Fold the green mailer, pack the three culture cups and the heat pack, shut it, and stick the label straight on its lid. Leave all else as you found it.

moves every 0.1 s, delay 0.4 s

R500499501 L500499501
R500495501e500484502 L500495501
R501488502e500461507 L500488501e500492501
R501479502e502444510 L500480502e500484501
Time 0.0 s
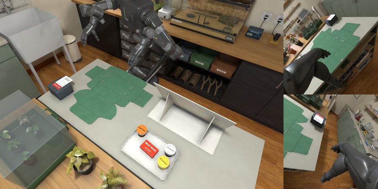C548 R405670542500600500421500439096t515488623i521606624m504606625r487607622l472604602e384641623 L493683501500600500579500562096t515512623i521394624m504394625r487393622l472396602e571683530

R500479502e505444509 L500479502e501482502
R499485501e505457506 L500485502e501485502
R499495501e503475504
Re501489502 L499499500
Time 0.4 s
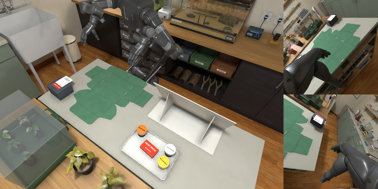C548 R406667542500600500421500438096t515488623i521606624m504606625r487607622l472604602e384635624 L493680500500600500579500562096t515512623i521394624m504394625r487393622l472396602e571682530

L499500500
hold
hold
hold
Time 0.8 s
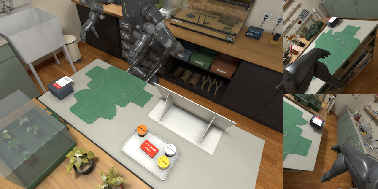C548 R406663542500600500421500439096t515488623i521606624m504606625r487607622l472604602e386617627 L493676501500600500579500562096t515512623i521394624m504394625r487393622l472396602e571676531

R500499501 B500503502
B499512508
B498523516
B497533523
B496543529
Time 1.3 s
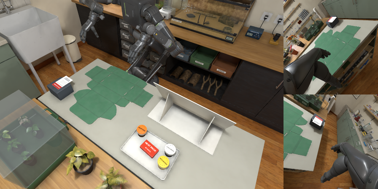C548 R405662542500600500421500438096t515488623i521606624m504606625r487607622l472604602e386616627 L493676501500600500579500562096t515512623i521394624m504394625r487393622l472396602e571676531

B496550534
B495555537
B494558540
B494559540
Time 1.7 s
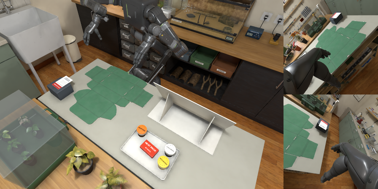C548 R419663528500600500425500434096t515488623i521606624m504606625r487607622l472604602e395617611 L509676492500600500575500566096t515512623i521394624m504394625r487393622l472396602e585676526

B494557540
B495554537
B495549533
B496541528
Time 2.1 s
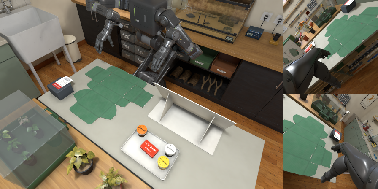C548 R448663502500600500433500426096t515488623i521606624m504606625r487607622l472604602e414617583 L542676477500600500567500574096t515512623i521394624m504394625r487393622l472396602e613676520

B497532522
B499522515
B500511508
hold
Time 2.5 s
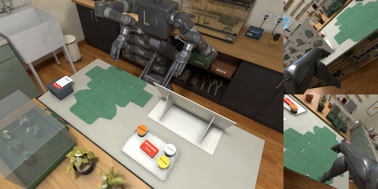C548 R476663484500600501440500420096t515488623i521606624m504606625r487607622l472604602e433617561 L571676467500600500559500580096t515512623i521394624m504394625r487393622l472396602e638676517

hold
hold
hold
hold
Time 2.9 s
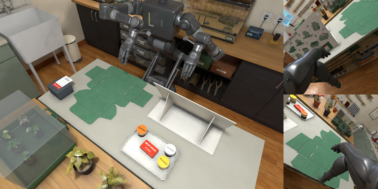C548 R484662479500600500443500418096t515488623i521606624m504606625r487607622l472604602e439617555 L580676465500600500557500582096t515512623i521394624m504394625r487393622l472396602e645676516

hold
hold
hold
hold
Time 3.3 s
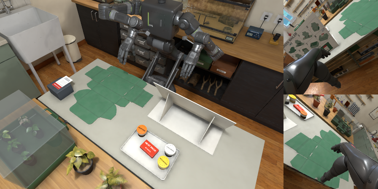C548 R483662479500600500443500418096t515488623i521606624m504606625r487607622l472604602e439617554 L579676465500600500557500582096t515512623i521394624m504394625r487393622l472396602e644676517

R502500501500500498500
R505502501500501496500
R509504501501501491500e499503500
R513506502501502487500e499504500
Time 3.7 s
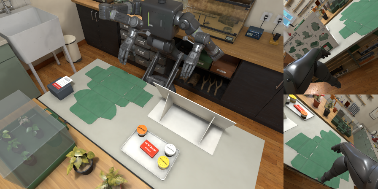C548 R483662479500600500443500418096t515488623i521606624m504606625r487607622l472604602e439617554 L579676465500600500557500582096t515512623i521394624m504394625r487393622l472396602e645676517

R518507502502503482500e497504502
R524507503502505477500e497505502
R528505503503507473500e496508502
R532502503504509468500e495510503
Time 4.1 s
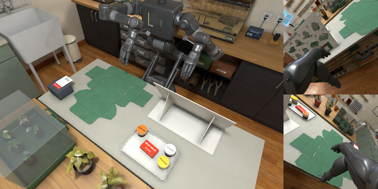C548 R487664479510599501442507419096t515488623i521606624m504606625r487607622l472604602e439618554 L579676465500600500557500582096t515512623i521394624m504394625r487393622l472396602e645676517

R535498503505510464500e494513503
R536491502506513460500e494512504
R536486500509516457500e493515505
R534475496511519453500e494514505
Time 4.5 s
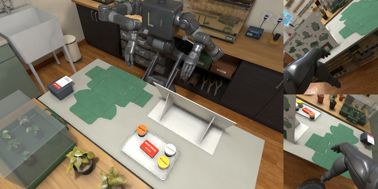C548 R499666480544590503442530425096t515488623i521606624m504606625r487607622l472604602e437621555 L579676465500600500557500582096t515512623i521394624m504394625r487393622l472396602e645676517

R529468493513522449500e493517506
R521459488516524446500e492517508
R509455482519526444500e492518508
R495451476522528442500e492519509
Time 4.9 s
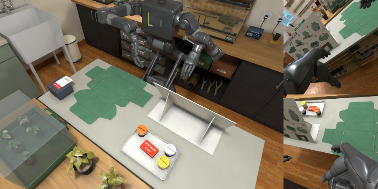C548 R513662479581559498453562438096t515488623i521606624m504606625r487607622l472604602e435624557 L579676465500600500557500582096t515512623i521394624m504394625r487393622l472396602e645676517

R479452471525529440500e493519508
R462455466527530438500e492520511
R447465463529531437500e493520511
R432477463530531435500e493520512
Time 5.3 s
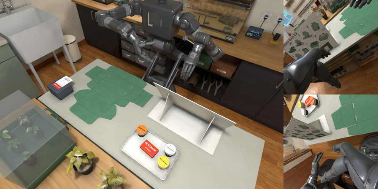C548 R521641471594487468503595469096t515488623i521606624m504606625r487607622l472604602e432632560 L579676465500600500557500582096t515512623i521394624m504394625r487393622l472396602e645676517

R420492464531531434500
R412510469532531434500
R408527476532531434500
R407541486531532435500
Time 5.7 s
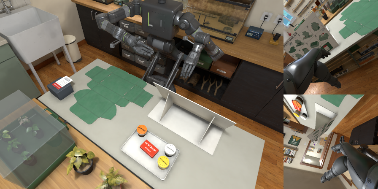C548 R504626457549449429562577487096t515488623i521606624m504606625r487607622l472604602e430638563 L579676465500600500557500582096t515512623i521394624m504394625r487393622l472396602e645676517

R407548497528534437500 L500499501
R411548509523535441500
R418547519520536447500
R427548528519535450500
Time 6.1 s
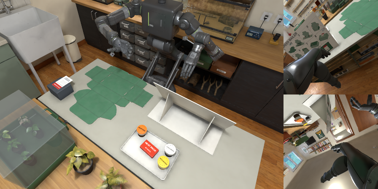C548 R462635444467485407594501466096t515488623i521606624m504606625r487607622l472604602e427647570 L579676465500600500557500582096t515512623i521394624m504394625r487393622l472396602e645676517

R439549535518534454500e497516514
R451550541517532457500
R463547543516530461500
R471540544515528465500
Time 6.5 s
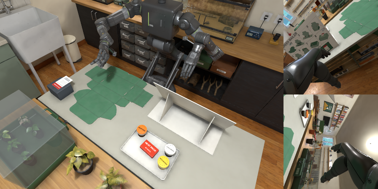C548 R429657451440547436550459424096t515488623i521606624m504606625r487607622l472604602e424652575 L579676465500600500557500582096t515512623i521394624m504394625r487393622l472396602e645676517

R478533544514526469500
R483525542513523473500e499508510
R486519539512521477500e500508508
R490514535510518480500e500507507
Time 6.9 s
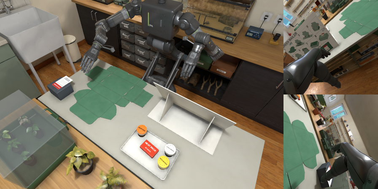C548 R414677468459587472492466406096t515488623i521606624m504606625r487607622l472604602e423658581 L579676465500600500557500582096t515512623i521394624m504394625r487393622l472396602e645677517

R492511531509515484500e499504507
R495508527508512487500e499503506
R496506522507510489500e499503504
R498504518505508491500e499502503
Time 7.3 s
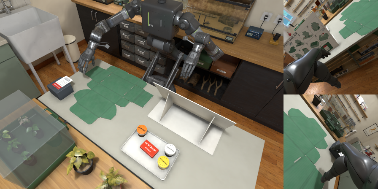C548 R409686485486599495457490410096t515488623i521606624m504606625r487607622l472604602e423661585 L579676465500600500557500582096t515512623i521394624m504394625r487393622l472396602e645676517

R499502512504506494500e500501502
R499500508e500500501
R500500504501501499500
hold
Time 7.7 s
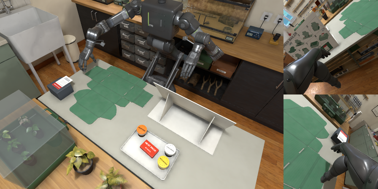C548 R408689494502600505444505417096t515488623i521606624m504606625r487607622l472604602e422662587 L579676465500600500557500582096t515512623i521394624m504394625r487393622l472396602e645677517

R500499500
hold
hold
hold
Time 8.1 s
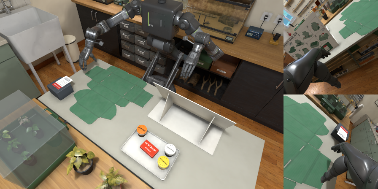C548 R408690496505600507442509419096t515488623i521606624m504606625r487607622l472604602e422662588 L579676465500600500557500582096t515512623i521394624m504394625r487393622l472396602e645676517

hold
R500498501
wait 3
R499502501 L479495492
R499504501500500499500 L459491484
R499505501 L452490481
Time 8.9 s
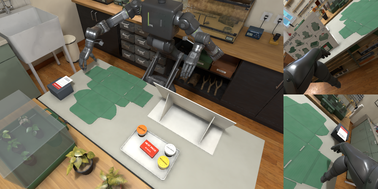C548 R408689496505600507442508419096t515488623i521606624m504606625r487607622l472604602e422662588 L579676465500600500557500582096t515512623i521394624m504394625r487393622l472396602e645676517

R499505500 L458492483
R500504501 L462493485e484474465
R501503501 L462493485e468498466
R501503501501500500500 L459493484e455514466
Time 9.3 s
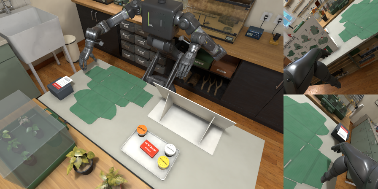C548 R408691496505600507442509419096t515488623i521606624m504606625r487607622l472604602e423662588 L568674460501600500557499582096t515512623i521394624m504394625r487393622l472396602e644665505

R500504500 L455493483500501501500e447517467
R499506501 L450493481
R499506501 L448494480499501500500
R500506501500500499500 L449495480
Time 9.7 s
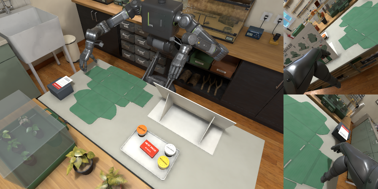C548 R409692496505600508442509419096t515488623i521606624m504606625r487607622l472604602e423663588 L553672454500600501557499582096t515512623i521394624m504394625r487393622l472396602e633661491

R501506501 L453496481
R501506501 L458497482
R500507501 L462497482
R500507500 L466498483
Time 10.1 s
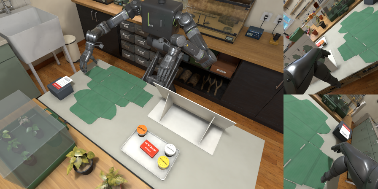C548 R408695495506599508442510419096t515488623i521606624m504606625r487607622l472604602e423664588 L535670447501600501558499582096t515512623i521394624m504394625r487393622l472396602e616665482

R501507500501500500500 L469502485
R501506500 L473507486500500500500
R501505501 L476519487501500499500
R500506501500501499500 L478532488502500499500
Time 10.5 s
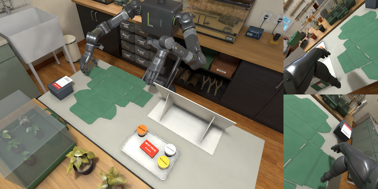C548 R408698495506599508442511419096t515488623i521606624m504606625r487607622l472604602e424665588 L517669439501600500558499582096t515512623i521394624m504394625r487393622l472396602e594664476

R500506501 L480546489503500498500
R500506500 L484552491504500498500e483519510
R501505500 L487555492504500497500
R501505501501500500500 L490556493504500497500
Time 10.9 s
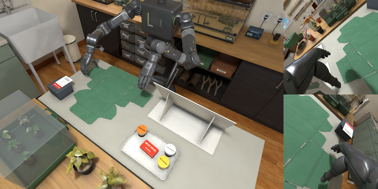C548 R408701495507599509442512419096t515488623i521606624m504606625r487607622l472604602e424666588 L507676433502600502558497581096t515512623i521394624m504394625r487393622l472396602e585665476

R501503501 L493545495503500497500
L497525498
hold
hold
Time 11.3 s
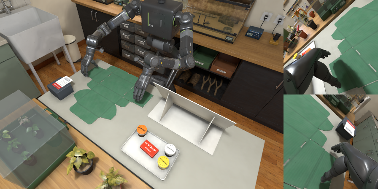C548 R408704495508599510442512420096t515488623i521606624m504606625r487607622l472604602e425667588 L501698430506599508558490581096t515512623i521394624m504394625r487393622l472396602e579672480

hold
hold
hold
L501498501
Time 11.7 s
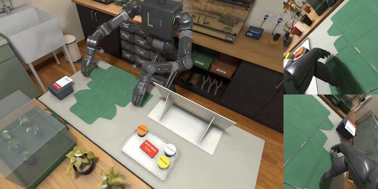C548 R408704495508599510442513420096t515488623i521606624m504606625r487607622l472604602e425667588 L500704429508599510558488581096t515512623i521394624m504394625r487393622l472396602e578673481

L502497501
hold
L501498501
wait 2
R500500501 L500500501
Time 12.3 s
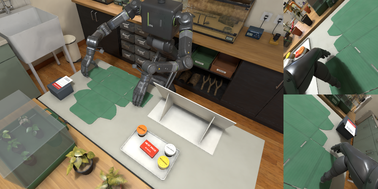C548 R408704495508599510442513420096t515488623i521606624m504606625r487607622l472604602e425667588 L501704429508599509558488581096t515512623i521394624m504394625r487393622l472396602e578673481

R500502501 L500502501
R500504501 L501504501
R501504501 L501505501
R501504500 L501505501
R501503500 L501504500
R501503501 L500503500
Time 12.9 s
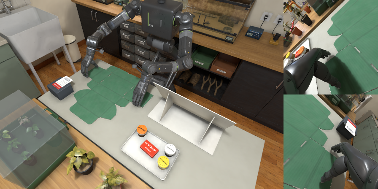C548 R408705495508599510442513420096t515488623i521606624m504606625r487607622l472604602e425668588 L501705429508599509558488581096t515512623i521394624m504394625r487393622l472396602e578674481

R501502501 L500502501
R501499501 L501499501
hold
hold
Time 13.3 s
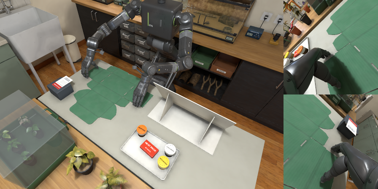C548 R408707495508599510442513420096t515488623i521606624m504606625r487607622l472604602e426668588 L501707429508599509558488581096t515512623i521394624m504394625r487393622l472396602e578674481

hold
hold
hold
hold
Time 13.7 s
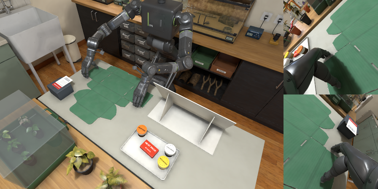C548 R408707495508599510442513420096t515488623i521606624m504607625r487607622l472604602e426668588 L501707429508599509558488581096t515512623i521394624m504394625r487393622l472396602e578674481

R503499504 L503499505
R506500509 L506500509
R511500517 L512500517
R516500523 L516499523
R519500528500499500500m500498501 L520499529
R521500531 L522499531
R522500532m500497501 L523499533501500500500
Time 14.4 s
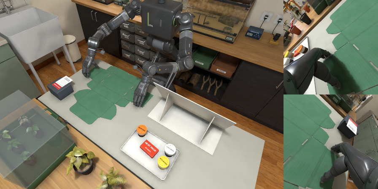C548 R410707497507599510442512420096t515488623i521606624m504608625r487607622l472604602e425669589 L502707431508599509558488581096t515512623i521394624m504394625r487393622l472396602e580675482

R523500532 L523500533
R521500530 L521500531
R519500527 L519500527
R514500520 L515500520m500502501
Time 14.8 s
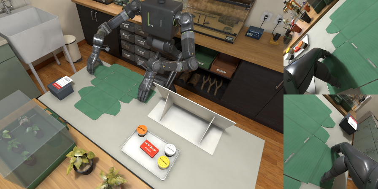C548 R417707507507599509442511419096t515488623i521606624m504608625r487607622l472604602e424671599 L510707442507599509558489581096t515512623i521394624m504393625r487393622l472396602e589679484

R510500513 L510500514m500503501
R505500507 L505500507
Rm500497500
R501500501
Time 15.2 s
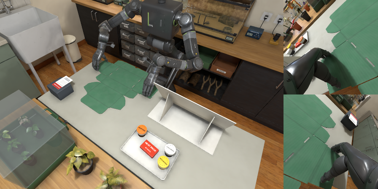C548 R425707519507599509442511419096t515488623i521606624m504607626r487607622l472604602e423673611 L518707454507599509558489581096t515512623i521394624m504392625r487393622l472396602e601682489

Lm500504501
hold
R499495500501499499500t500502500i500499500m500498500r500495500l500497502 L499496499
R497488499501498499500t500508502i500496501m500497500r500494500l500496502 L496488497500500500500
R494481496t500511503i500493502m500494500r500497500l500498501 L494482496499500501500m500503500
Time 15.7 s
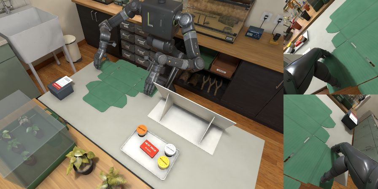C548 R427707521507599510442512419096t515488623i521606624m504606625r487607622l472604602e423673612 L519707456507599509558488581096t515512623i521394624m504392625r487393622l472396602e602682489

R493479493499500499500t500501501i500498501m500498500 L494483498498500502500m500499499
R493479490497507496500t500499500i500498500r500499500l500499501e497493490 L493489505498501502500m500498499
R493480488495515491500t500503500i500497500m500500501 L491494513498502502500
R492481486492522488500t500500499i500499500m500497500l500502499 L489496519498502502500
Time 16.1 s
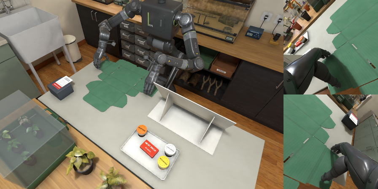C548 R426705520508599511444513418096t515492624i521603625m504604625r488602622l472601604e423672612 L518704455507599509558488581096t515512623i521394624m504396626r487393622l472396602e601682488

R493485486491525486500t500503500i500498500m500498500r500498500l500499501 L489498523498502502500m500499500
R494487487491526486500t500513502i500492501m500494500r500496500l500497501 L488499524498502502500
R494489488491526485500t500501500i500498500m500497500r500497500l500497501 L487499525498502501500
R495489488491526485500t500506500i500499500r500497500l500497501 L487498526498502501500
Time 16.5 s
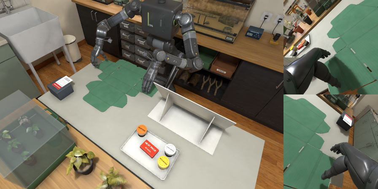C548 R423696515519598502432515428088t515497625i521599626m504601626r488601622l472601604e422670607 L515700458504600506559493580096t515512623i521394624m504394625r487393622l472396602e598682488

R495491489491526486500t500493498i500502499m500499500 L486498527498503501500
R495491488491526486500t500498500m500499500r500497500l500498502 L486499528498503502500e489505503
R495492487491526486500t500507500i500495500m500495500 L485499529498503502500
R495493487491525485500t500500499i500499500m500498500r500498500l501497502 L485499530498502502500
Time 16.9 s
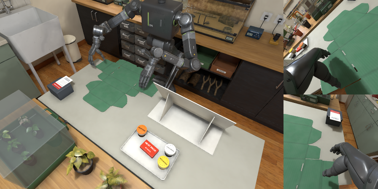C548 R421692509535592481415523453080t515501626i521595626m504597625r488597622l472598605e424673604 L509700468503600503561496579096t515512623i521394624m504394625r487393622l472396602e595685490

R496493486491525485500t500500499i500498500m500497500r500498500l501498501 L484499532498503502500
R494494485491525486500t500497500m500499500r500496500l501498501e508507488 L482499535498503502500
R493495482491524486500t500510501i500494501m500496500l500498501 L479499540498504502500
R492498480492521487500t500502500i500499500m500498500r500498500 L478499539497504503500
